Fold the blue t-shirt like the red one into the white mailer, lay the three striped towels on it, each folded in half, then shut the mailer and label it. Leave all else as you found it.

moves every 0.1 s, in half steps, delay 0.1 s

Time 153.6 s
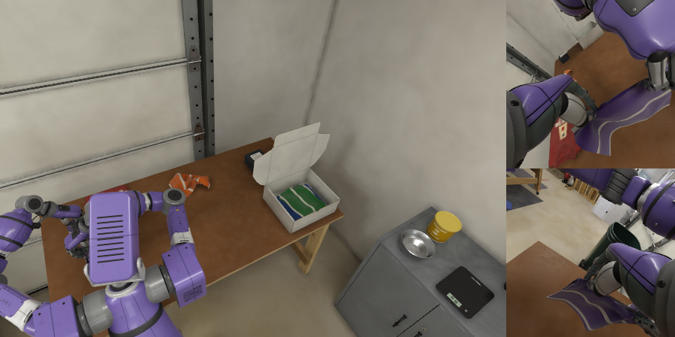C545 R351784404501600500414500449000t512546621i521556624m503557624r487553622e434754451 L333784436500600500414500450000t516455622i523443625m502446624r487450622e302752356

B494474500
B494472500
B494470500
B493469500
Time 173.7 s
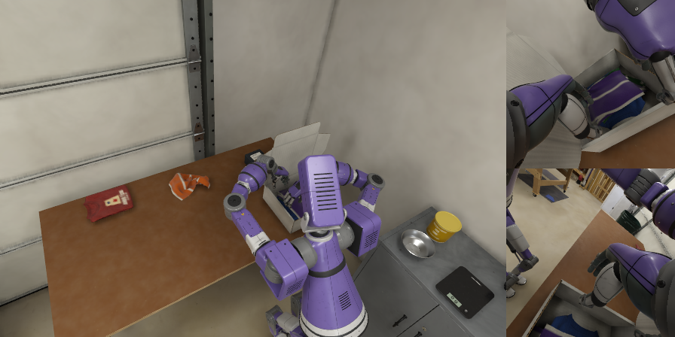C545 R569796487500600501414500449050t515514625i521579626m504579626r487580622e658762493 L552796519500600500414500450050t514486624i521421626m504421625r487420622e492755445

B500539500
B500538500
B500537500
B501536500
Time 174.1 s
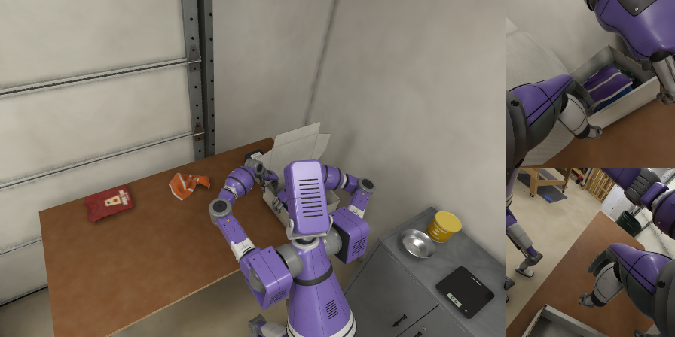C545 R556796479500600501414500449050t515514625i521579626m504579626r487580622e645762485 L538796511501600500414500450050t514486624i521421626m504421625r487420622e478755437

B501534500
B500530499
B500528499
B500524500
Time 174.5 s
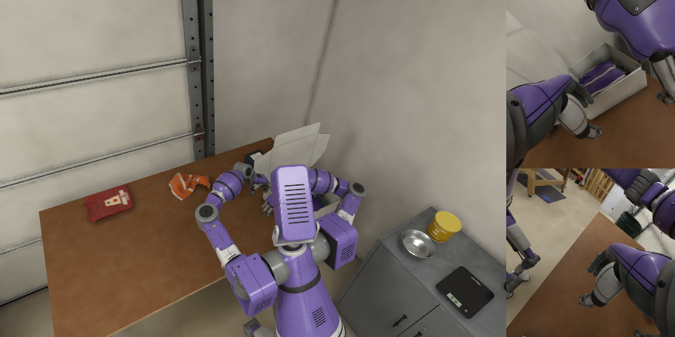C545 R544796473500600501414500450050t515514625i521579626m504579626r487580622e633762479 L526796504501600500413500450050t514486624i521421626m504421625r487420622e467755430

B500521500
B500517500
B500513500
B500509500
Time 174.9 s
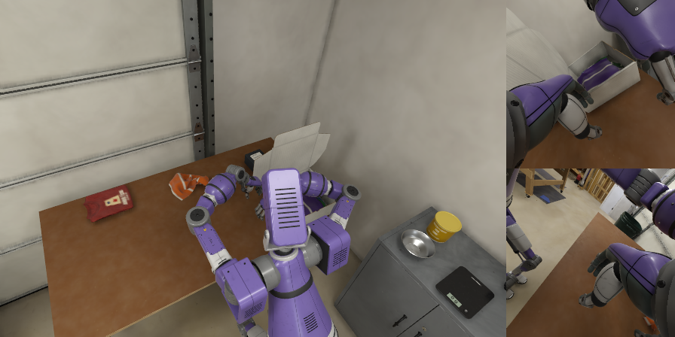C545 R536796468500600501414500450050t515514625i521579626m504579626r487580622e627762475 L519796500501600500413500450050t514486624i521421626m504421625r487420622e460755427

B500506500
B501503500
B505505500
B512511500
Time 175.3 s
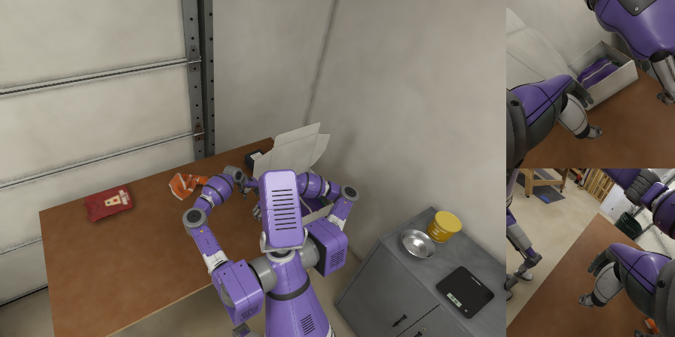C545 R534796467500600501414500450050t515514625i521579626m504579626r487580622e625762474 L517796499501600500413500450050t514486624i521421626m504421625r487420622e458755426

B519519500
B524525500
B529530500
B532533501
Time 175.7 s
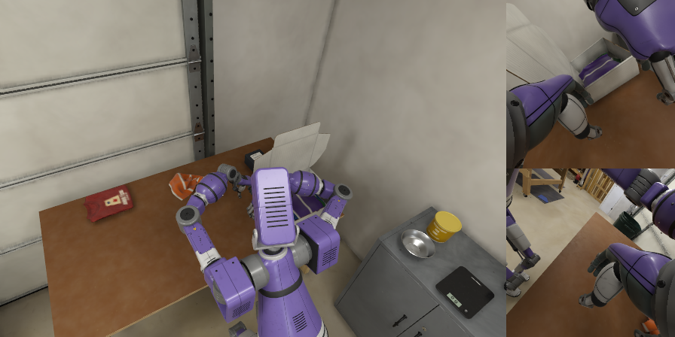C545 R523796470500600501414500450050t515514625i521579626m504579626r487580622e612762478 L506796502500600500413500450050t514486624i521421626m504421625r487420622e445755430

B535536501
B536537500
B536537500
B534534500
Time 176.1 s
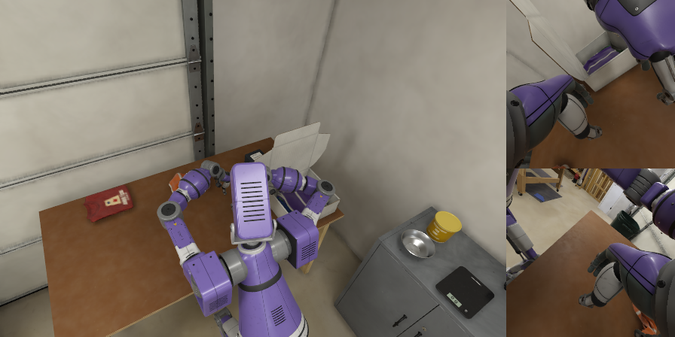C545 R503796476500600501414500449050t515514625i521579626m504579626r487580622e591762483 L486796507501600500414500450050t514486624i521421626m504421625r487420622e425755435

B531531501
B527528500
B522522500
B516516500
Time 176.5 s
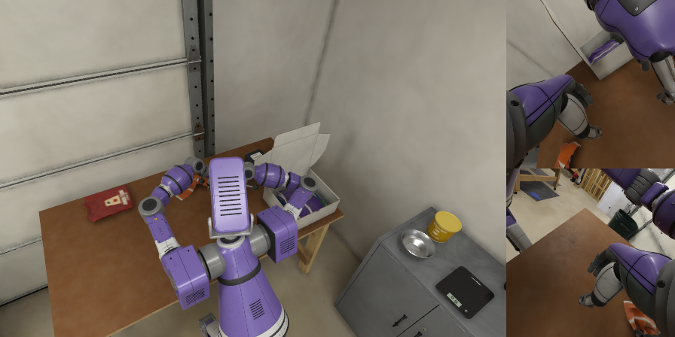C545 R485796480500600500414500449050t515514625i521579626m504579626r487580622e575762487 L468796512501600499414500450050t514486624i521421626m504421625r487420622e409755439

B510510500
hold
hold
hold
